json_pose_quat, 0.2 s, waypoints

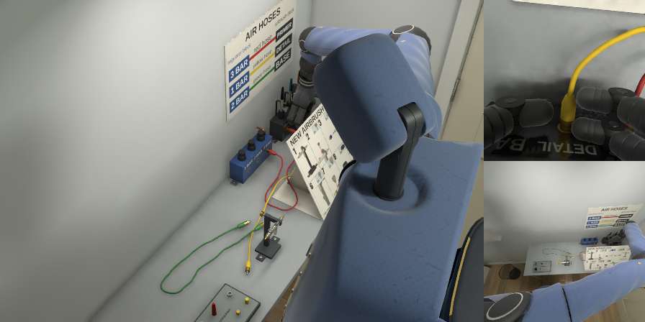R 519 -1009 40, 7 -1 -100, 11 99 0, 18, tips 0 -21 159, 15 20 160, -15 18 159. Base. Camera -11 582 1391, 32 -66 -68, -90 -43 -1
{"arm": {"position": [0.519, -1.009, 0.040], "rotation": [0.034, 0.054, 0.998, -0.003], "gripper": 0.018, "thumb": [0.000, -0.021, 0.159], "index": [0.015, 0.020, 0.160], "middle": [-0.015, 0.018, 0.159]}, "base": [0.000, 0.000, 0.000]}

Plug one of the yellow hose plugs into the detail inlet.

{"arm": {"position": [0.523, -1.002, 0.059], "rotation": [0.041, 0.071, 0.997, -0.009], "gripper": 0.020, "middle": [-0.015, 0.024, 0.160]}}
